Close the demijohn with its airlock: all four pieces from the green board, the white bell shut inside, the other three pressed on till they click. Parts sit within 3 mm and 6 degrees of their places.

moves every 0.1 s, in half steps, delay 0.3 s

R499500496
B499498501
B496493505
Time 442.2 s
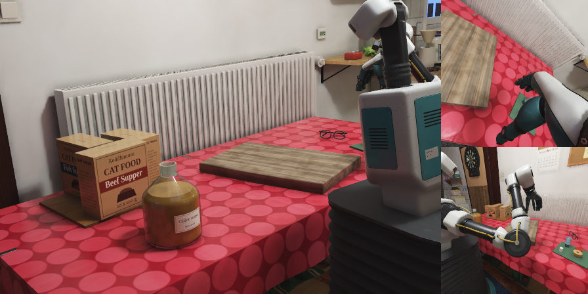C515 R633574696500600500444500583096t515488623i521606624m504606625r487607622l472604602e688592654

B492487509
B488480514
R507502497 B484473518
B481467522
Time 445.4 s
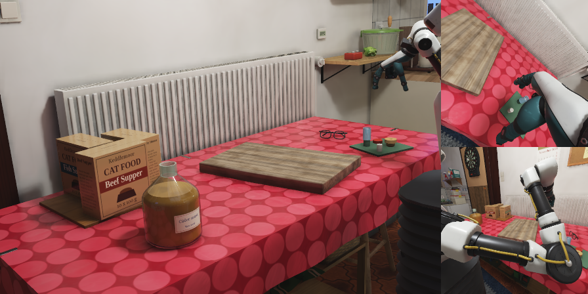C515 R653574704500600500428500569096t515488623i524605624m506606625r490540567l478539562e715592675

R508554552500518500500t500513500i500489500m500488500
R510568566502522500500t500512500i500489500m500488500
R511576573502524500500t500513500i500490500m500488500
R511576575502526500500t500513500i500489500m500488500
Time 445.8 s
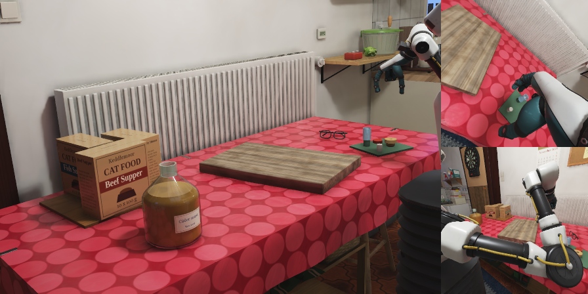C515 R653578708500600499431501573077t515500624i524591626m506594625r490540566l479539560e717593674

R511574575502526500500t500511500i500495500m501488500
R509576574502526500500t500503500i500495500m501495500
R511576575502524500500t500502500i500496500m500495500
R511574571500524498500t500502500
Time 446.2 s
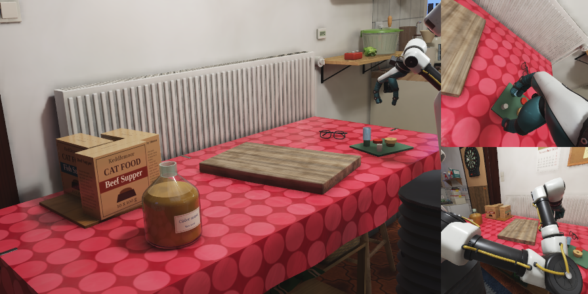C515 R655592723500600499444500583049t515515624i524578626m506580625r490540566l479539560e720598671

R510566564502522498500t500509499i499495499m500494499r500500499l500501499
R506556554502520498500t500503500i500499500m500499500r500500501l500501500
R504542541502514500500t501509499i500495499m500495499r500500499l500500499
R504528527502510500500t500497500i500502500m500502500r500500501l500500501
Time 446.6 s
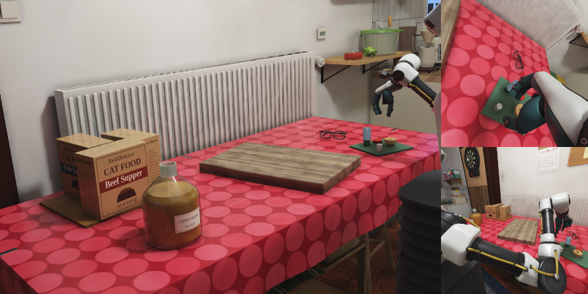C515 R658606737500600499458501591039t515519624i524573626m506573625r490540566l479539560e713608670

R502514512
hold
hold
R500500498
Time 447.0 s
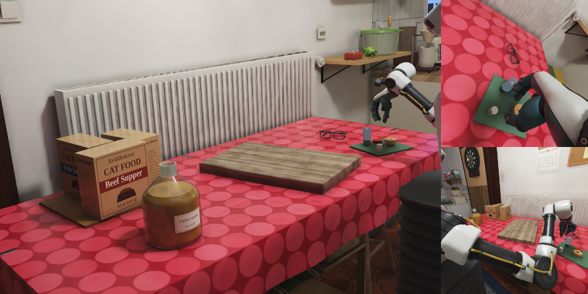C515 R659614745500600500466500594031t515524624i523571625m506571625r490540566l479539559e706613669

hold
R500510500
R500526502
R499548504
R499566504
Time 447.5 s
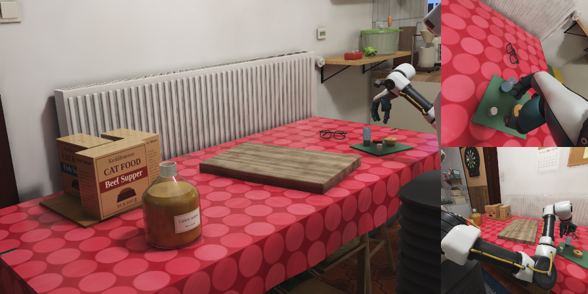C515 R658614746500600500466500594037t515521624i523573625m506573625r490540566l479539560e705613669

R500576502
R498578498
R499572496
R501560496
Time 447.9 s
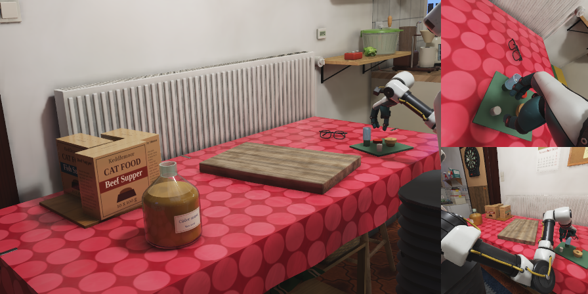C515 R658624747500600500467500594037t515521624i523573625m506573625r490540566l479539560e706616667

R500544498
R500530498
R498518498
hold
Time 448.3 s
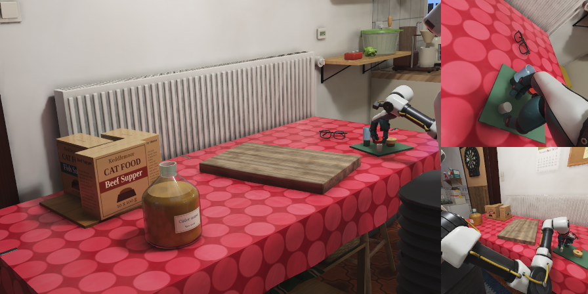C515 R658637747500600500467500594037t515521624i523573625m506573625r490540566l479539560e708621663

hold
hold
hold
hold
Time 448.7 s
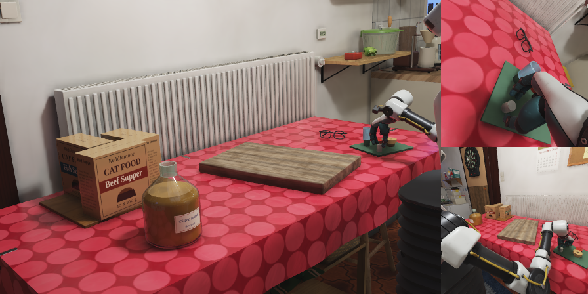C515 R658640747500600500467500594037t515521624i523573625m506573625r490540566l479539560e708622661

R501500496
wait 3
Rt500504500i500496500m500496500
hold
Ri500496500m500496500
Rt500503500i500496500m500496500
Rt500503500i500496500m500496500
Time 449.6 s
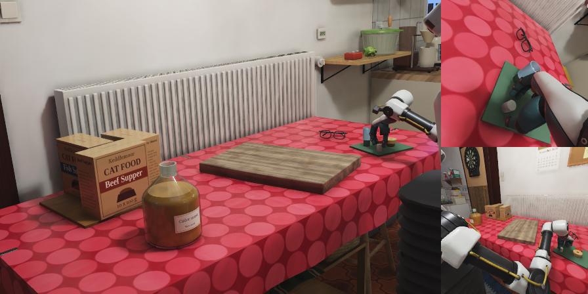C515 R658640747500600500467500594036t515521624i523573625m506572625r490540566l479539560e709622661

Ri500496500m500496500
Rt500503500i500496500m500496500
Rt500503500i500496500m500496500
Rt500503500i500496500m500496500
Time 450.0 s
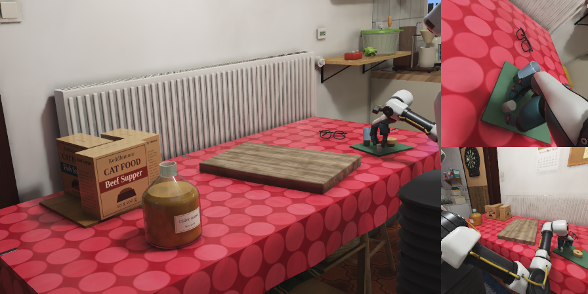C515 R658640747500600500467500594026t515525624i523567625m506567625r490540566l479539560e709622661

Rt500503500i500496500m500496500
Rt500504500i500496500m500495500
R501500496t500499500i500495500m500501500
Rt500503499i500499499m500499499r500500499l500500499
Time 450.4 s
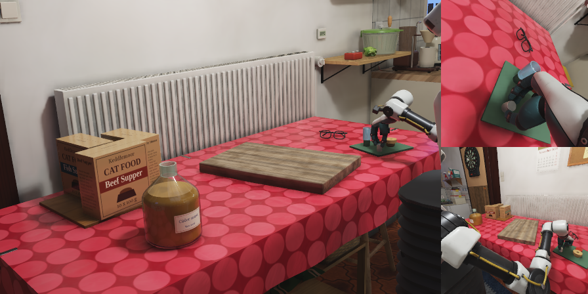C515 R658640747500600500467500594019t515528624i523562625m506562625r490540566l479539560e709622661

Rt500508498i500498499m500497498r500500497l500500497
R500498498t501510498l501500497
R500488498t501507498m500497499r500500497
R500472498t500506499i499497499r500500497l501501498
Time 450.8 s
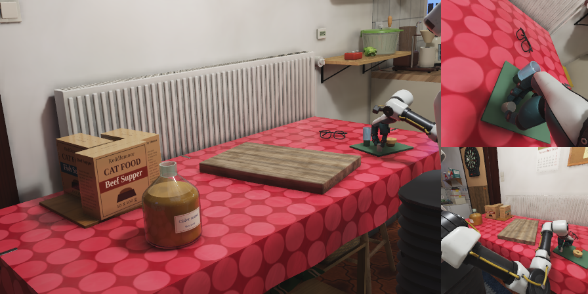C515 R658640747500600500467500594017t515528624i524559626m506561625r490540566l479539560e709622661

R500454498i499496499m500496499l500500498
R500438498t500502500r500500497l500500498
R498422498t500503500i500498500m500498500r500500497l500500498
R500434498t499498501i501501501m500500501r500500502l500500502
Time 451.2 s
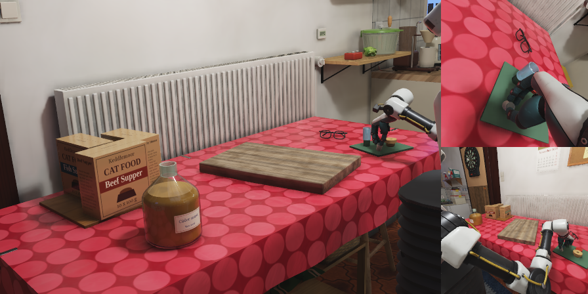C515 R658638747500600500467500594009t516535623i524558625m506558624r490540563l479540557e709622662

R501462496t499500501i501498501m500498501r500500506l500499505
Rt499501501i500497501m500497501
Rt500503501i500495500m500496501
Rt500504501i500495500m500496501
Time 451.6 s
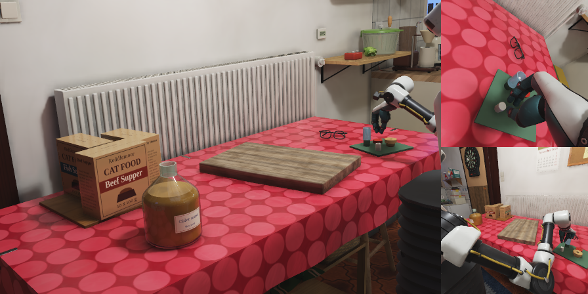C515 R658625747500600500467500594004t516537623i523556625m506556624r490540560l479540555e707617666

R500502498t500493500i500507500m500509500
R499514504t500483500i500518501m500520500
R498526510
R498532512i500514500m500512500
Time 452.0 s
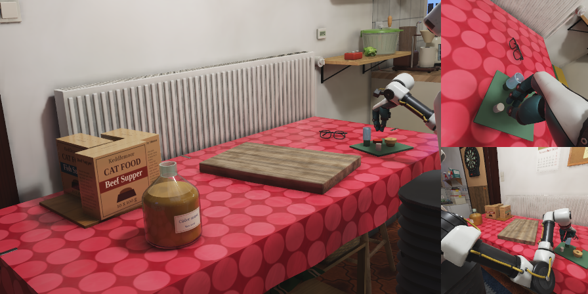C515 R658624747500600500467500594000t515538625i524552626m506553626r490540566l478539560e707616666

R498526510i500506499
R501514504
hold
hold
